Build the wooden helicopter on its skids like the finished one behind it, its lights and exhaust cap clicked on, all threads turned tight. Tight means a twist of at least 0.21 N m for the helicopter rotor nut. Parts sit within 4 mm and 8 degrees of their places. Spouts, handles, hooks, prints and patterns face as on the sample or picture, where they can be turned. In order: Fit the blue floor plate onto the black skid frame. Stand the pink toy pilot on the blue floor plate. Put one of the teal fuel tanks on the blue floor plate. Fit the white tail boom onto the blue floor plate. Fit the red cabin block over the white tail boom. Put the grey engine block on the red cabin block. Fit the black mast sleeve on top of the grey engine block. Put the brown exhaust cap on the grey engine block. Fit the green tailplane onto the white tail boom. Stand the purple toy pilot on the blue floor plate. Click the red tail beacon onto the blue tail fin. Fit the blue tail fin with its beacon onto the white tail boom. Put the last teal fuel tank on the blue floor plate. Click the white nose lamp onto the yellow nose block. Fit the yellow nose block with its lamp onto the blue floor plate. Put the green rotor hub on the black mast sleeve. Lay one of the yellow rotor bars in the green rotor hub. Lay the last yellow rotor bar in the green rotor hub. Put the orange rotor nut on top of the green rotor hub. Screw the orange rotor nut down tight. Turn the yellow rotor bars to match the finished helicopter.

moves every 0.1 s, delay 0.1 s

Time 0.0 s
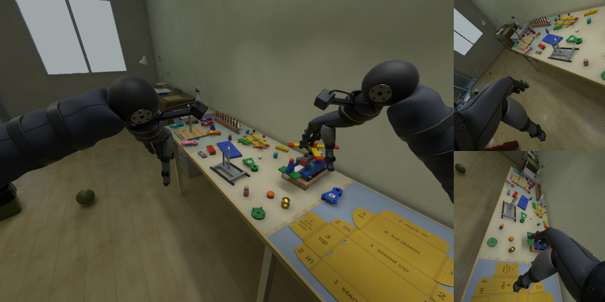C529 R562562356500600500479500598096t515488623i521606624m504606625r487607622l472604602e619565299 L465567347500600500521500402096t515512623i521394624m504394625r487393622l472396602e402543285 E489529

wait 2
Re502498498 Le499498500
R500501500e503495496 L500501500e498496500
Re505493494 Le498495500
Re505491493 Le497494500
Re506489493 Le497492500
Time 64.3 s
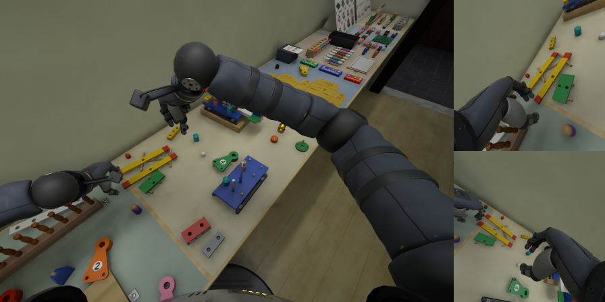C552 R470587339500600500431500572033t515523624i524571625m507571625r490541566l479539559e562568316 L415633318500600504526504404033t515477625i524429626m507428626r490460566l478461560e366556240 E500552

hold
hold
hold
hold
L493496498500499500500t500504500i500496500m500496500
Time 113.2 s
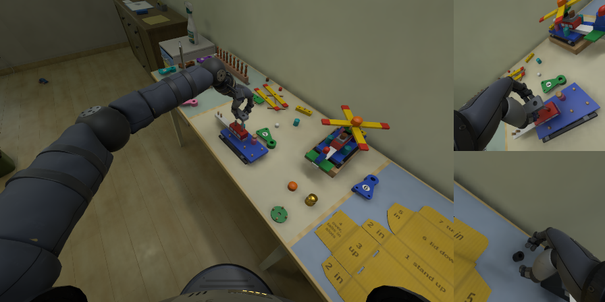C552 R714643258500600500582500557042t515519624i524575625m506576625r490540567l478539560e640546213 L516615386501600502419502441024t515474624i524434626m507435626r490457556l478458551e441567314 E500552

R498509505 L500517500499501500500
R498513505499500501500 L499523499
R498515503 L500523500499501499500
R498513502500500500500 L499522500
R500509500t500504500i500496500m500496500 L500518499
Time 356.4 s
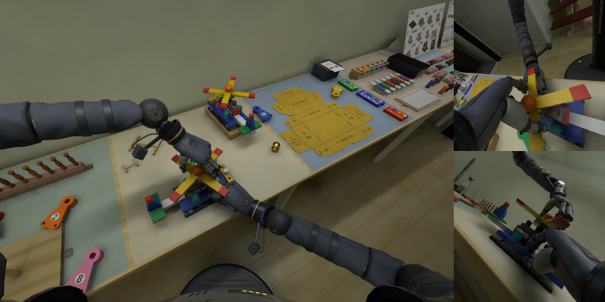C552 R492649316434565538444424532010t516541623i524564626m507566625r490541562l479540556e605619254 L481623326500600501406500533083t525502625i519403625m507404626r490459564l479461558e394554298 E500552

L499502500499530500500t486497501i506504501m500501500r500500497l500500498e521502515
L499502501499530500500r500499498l500499498
L499502501500530500500t488495500m500501500
L499502501500531500500r500499499
L499502502499530500500t491496500m501500500
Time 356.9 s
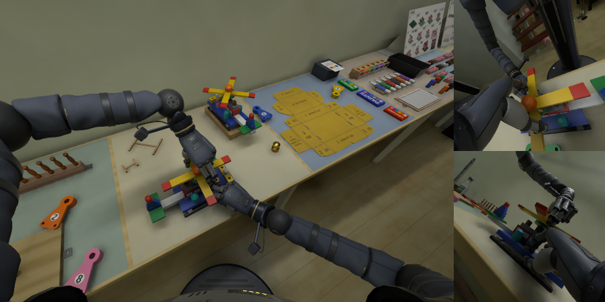C552 R492649316433564538444424532011t516541623i524565626m507567625r490541562l479540556e605619253 L482623325500600500432500574082t525502625i520404625m506406626r490459560l479460555e404556305 E500552

Rl500499500 L500502502499528500500t492497500i504502501m500499500e524498512
L500502502500524500500t493498500m500498500r500500501l500500501
L499502502500518500500t493498500i503501500
Rr499500501 L498502502500512500500t489499500r500501502l501501502
hold
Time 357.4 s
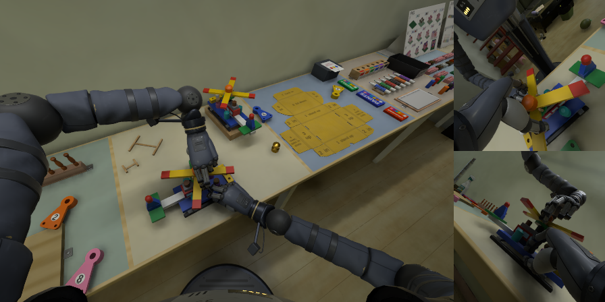C552 R492649316434564538444424532011t516541623i524566626m507568625r490541562l479539556e605619254 L482623325500600500471500596082t529502624i518403625m506405626r490458561l478460555e414557310 E500552

Lm501499500r500501502
Ll500500501
Ll500500501
Lr500500501l500500501
Ll500500501
hold
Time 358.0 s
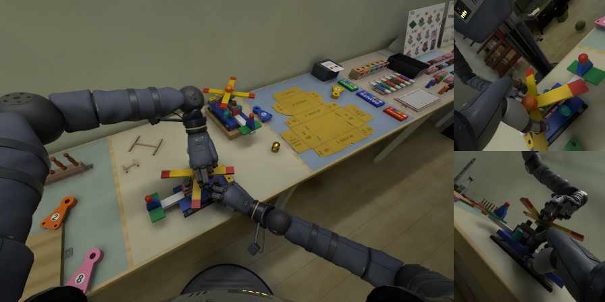C552 R492649316434564538444424532011t516541623i524566626m507568625r490540563l479539556e605619254 L482623325500600500472500596083t529502624i518403625m506405626r491460564l479460558e415557311 E500552

Lt486500501
L497502502499505500500
L497502502499507500500
L498502502500509500500t486499500i506501501r500500501
L497502502500510500500t486496500i506502501m501501500
L497502502499509500500t485493501i506504501m501502500r499500498l500500498
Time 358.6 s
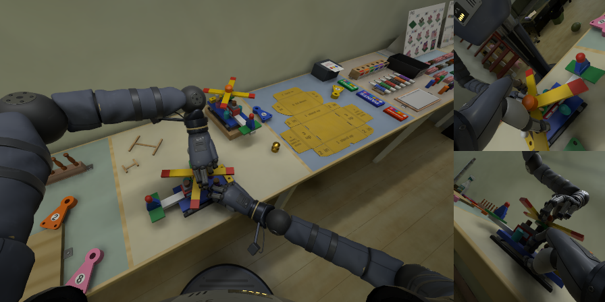C552 R492649316434564538444424532011t516541623i524566626m507568625r490540563l479539556e605619254 L482623325500600501477499597083t531502624i517403625m506405626r491460564l479460558e416557311 E500552

Lt485495501i507503501
Lt484497501m501500500r500500497l500500498
Lt484498501i507502501r500499498
Lr500499499
Lt484498501m501499500r500500501
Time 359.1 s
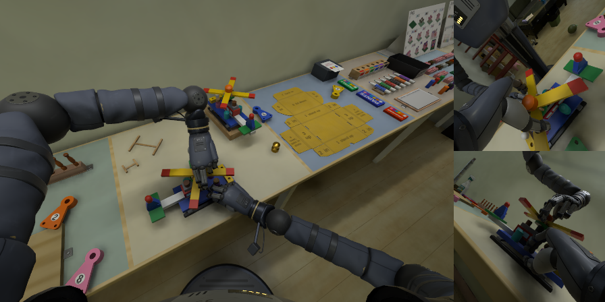C552 R492649316434564538444424532011t516541623i524566626m507568625r490540563l479539556e605619254 L482623325500600500480500598083t531502624i517403625m505405626r490459561l478460556e416557311 E500552

Ll501500501
Lt485496501m501500500
Lt485493501i506504501m501502500r500499499l501500500
L497502503500505500500t486490501i506505501m501503500r500499497l500499498
L497502503500507500500
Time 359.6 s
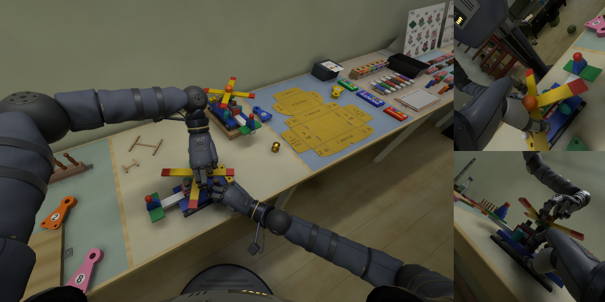C552 R492649316434564538444424532011t516541623i524566626m507568625r490540563l479539556e605619254 L482623325500600500481500598081t530501625i517403625m506406626r490459561l479460556e417557311 E500552

L497502502499509500500t485494501i506504501m501501500r500500497l500500498
L497502502499510500500t485496501i506503501m501500500r500499498l500499498
L497502502500509500500t484498501r500499499l500500499
Li507502501m501499500r500500501l500500501
Lt483499501r500501502
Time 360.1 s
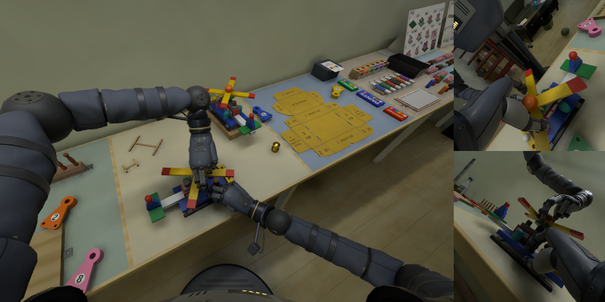C552 R492649316434564538444424532011t516541623i524566626m507568625r490540563l479539556e605619254 L482623325500600501488499599082t532501624i516403625m505406625r490458558l478459553e418557312 E500552

Lr500501503l501501502
Lt484495501i507504501m501501500
Lt485490501i507506501m501503500r500500499l501500500
Lt485487501i507508501m501505500r500500497l500499498
Lt485490501i507506501m501503500
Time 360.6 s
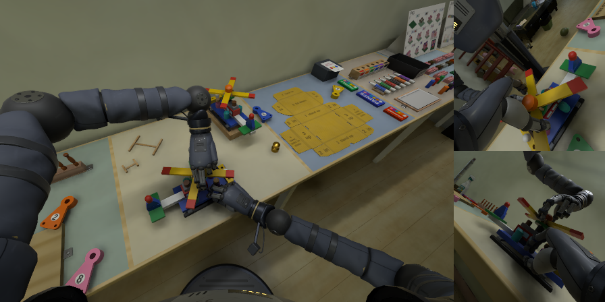C552 R492649316434564538444424532011t516541623i524566626m507568625r490540563l479539556e605619254 L482623325500600501489499599080t531501625i517403625m505407625r490459561l479460555e418557312 E500552

Lt485494501i507504501m501501500r500499497l500499498
L497502502499505500500t484497501i507503501m501498500
L497502502499508500500t484498501r499499500
L497502502499510500500t484498500i507502501m501498500r499500502l500501501
L497502502500511500500t484499500r500501503l500501503e508497503
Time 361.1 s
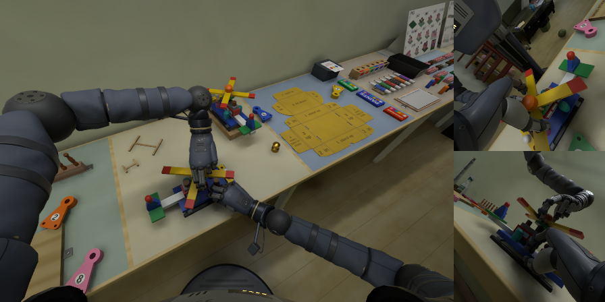C552 R492649316434564538444424532011t516541623i524566626m507568625r490540563l479539556e605619254 L482623325500600500492500600081t531501624i517403625m505407625r490458558l479459553e419557312 E500552

L497502502500511500500r500501503
Lr500501503l501501503
Lt490499500m500499500
Li502501500r500500502
Lr500500502l500500501
